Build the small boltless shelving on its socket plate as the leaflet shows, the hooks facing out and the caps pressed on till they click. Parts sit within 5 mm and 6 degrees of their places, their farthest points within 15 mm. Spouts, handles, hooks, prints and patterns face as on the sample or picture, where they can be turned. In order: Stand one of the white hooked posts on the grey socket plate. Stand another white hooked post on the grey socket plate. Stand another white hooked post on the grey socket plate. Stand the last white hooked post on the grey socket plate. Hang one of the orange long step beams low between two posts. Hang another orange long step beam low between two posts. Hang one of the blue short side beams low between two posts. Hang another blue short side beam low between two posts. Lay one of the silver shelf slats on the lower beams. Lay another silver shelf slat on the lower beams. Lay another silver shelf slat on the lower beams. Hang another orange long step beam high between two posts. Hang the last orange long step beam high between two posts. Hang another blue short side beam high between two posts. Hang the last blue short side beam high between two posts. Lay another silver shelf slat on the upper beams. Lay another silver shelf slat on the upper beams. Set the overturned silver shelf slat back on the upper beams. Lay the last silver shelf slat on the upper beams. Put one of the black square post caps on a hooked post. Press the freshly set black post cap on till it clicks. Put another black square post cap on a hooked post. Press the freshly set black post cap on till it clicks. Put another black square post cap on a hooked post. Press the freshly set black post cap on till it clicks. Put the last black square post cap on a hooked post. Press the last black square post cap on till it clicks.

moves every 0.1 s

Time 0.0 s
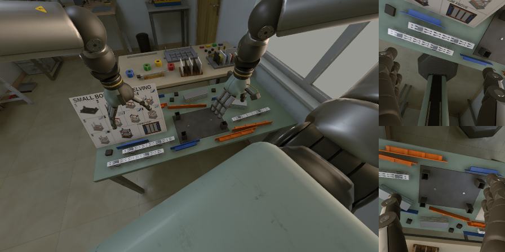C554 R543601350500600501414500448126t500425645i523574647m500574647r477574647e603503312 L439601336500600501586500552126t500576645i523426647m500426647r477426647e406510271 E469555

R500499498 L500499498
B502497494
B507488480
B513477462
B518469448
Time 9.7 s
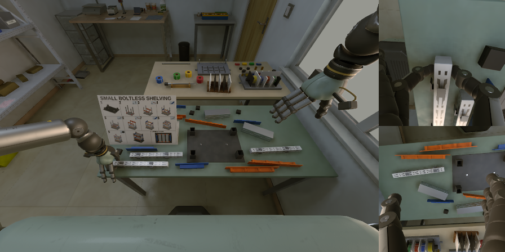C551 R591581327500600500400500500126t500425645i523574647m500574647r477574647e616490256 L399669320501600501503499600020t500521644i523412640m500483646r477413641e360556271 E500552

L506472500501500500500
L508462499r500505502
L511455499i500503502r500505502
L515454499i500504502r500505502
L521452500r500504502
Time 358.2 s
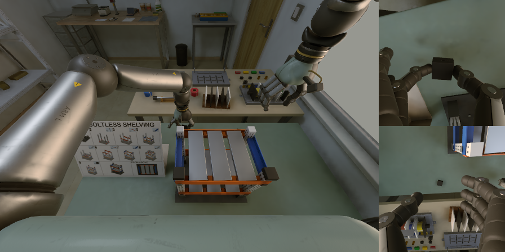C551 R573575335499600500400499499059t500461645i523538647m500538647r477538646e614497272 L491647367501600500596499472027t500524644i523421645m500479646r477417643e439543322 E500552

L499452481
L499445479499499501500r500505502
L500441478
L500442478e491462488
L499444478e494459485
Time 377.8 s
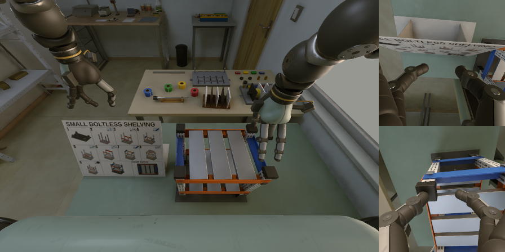C551 R555588315500600504499504400040t500470643i523602629m500529646r477603629e617501274 L424574336501600500600499499041t500530645i523401633m500471647r477405635e383498274 E500552

R501515497t500499502
R501515497
Rt500498503
hold
Rt500497504
hold
Rt500496504
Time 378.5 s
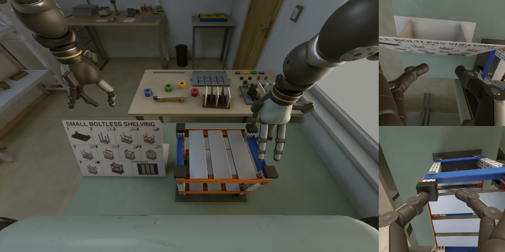C551 R555588316501600506498506400039t500471644i523602629m500529646r477603629e618501274 L424575336501600500600499499041t500530645i523401633m500471647r477405635e383498275 E500552

R501516497t500496504
Rt500496504
hold
Rt500495504
hold
Rt500494504
R501509497495500500500
R501495498498500500500t500493503
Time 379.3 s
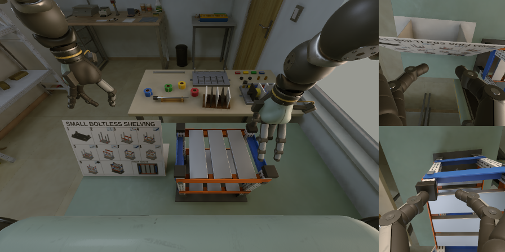C551 R555587315501600507498507400041t500470647i523602629m500529646r477603629e618501273 L424574336501600500600499499041t500530645i523401633m500471647r477405635e383497275 E500552

R501485499500500500500
R502480498t500499499
R505480491t500503498
R511481483t500504497
R517479477500500500500t500503498e514501473
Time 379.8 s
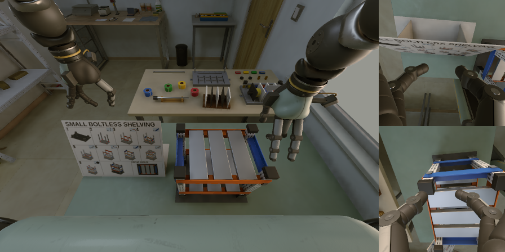C551 R559577310501600507498507400042t500469646i523602629m500529646r477603629e620499266 L424574335501600500600499499041t500530645i523401633m500471647r477405635e383497273 E500552

R520476473
R518479475
R512486483e507500481
R506492491e501496487
R502496496e499497494
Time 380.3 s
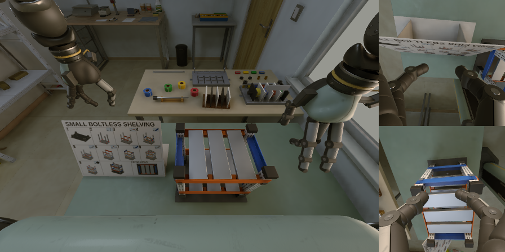C551 R566569301501600508498508400041t500470645i523602629m500529646r477603629e626500253 L424574336501600500600499499041t500530645i523401633m500471647r477405635e383497274 E500552

R501499498e499498499
hold
hold
hold
hold
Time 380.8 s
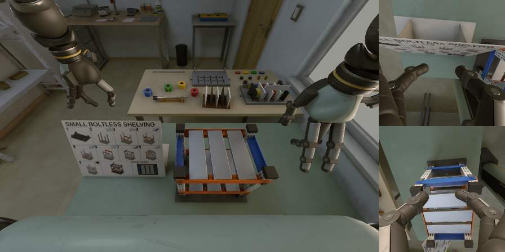C551 R566569301501600507498507400041t500470645i523602629m500529646r477603629e625500252 L424574336501600500600499499041t500530645i523401633m500471647r477405635e383497274 E500552

hold
hold
hold
hold
hold
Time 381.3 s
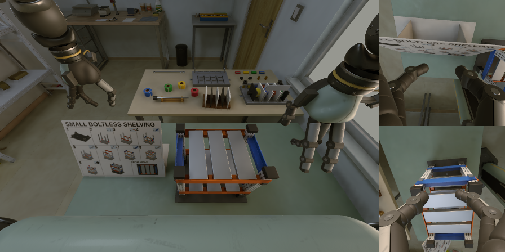C551 R566569301501600507498507400041t500470645i523602629m500529646r477603629e626500252 L424574336501600500600499499041t500530645i523401633m500471647r477405635e383497274 E500552

done
